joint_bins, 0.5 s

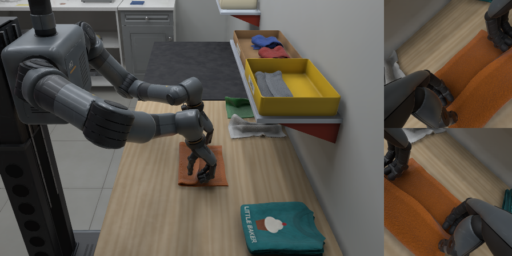R joints 73 61 -96 115 60 -56 76, 506 -116 37, -38 1 -92, 92 9 -38, 20, tips 17 28 124, 25 65 125, 6 65 125, -14 66 121. L joints 26 25 -39 106 28 -95 44, 509 73 35, -39 1 -92, -92 12 38, 20, tips 17 -28 124, 25 -65 125, 6 -65 125, -14 -65 121. Torso joints 681. Base. Camera 477 -1061 782, 1 86 -51, 100 -1 0

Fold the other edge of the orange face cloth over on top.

107 133 124 138 32 131 176 71 128 127 128 128 129 128 128 130 128 128 129 128 112 142 111 144 77 174 141 70 128 130 128 128 127 128 128 126 128 128 127 128 128 128 128 128
